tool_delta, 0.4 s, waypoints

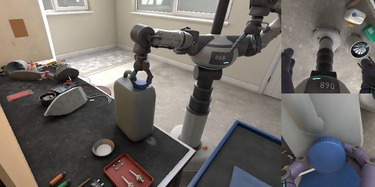R 7 276 519, -1 100 -1, 92 1 40, 37, tips 0 -26 96, 8 23 96, -8 22 96. L 409 168 617, 0 100 0, -100 0 -1, 83, tips 0 50 96, 8 -49 97, -8 -49 97. Camera 528, 1 52 85, 100 -2 0

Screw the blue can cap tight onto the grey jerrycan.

R502500507499501580485t500532487i500476492m500476491 L500501500
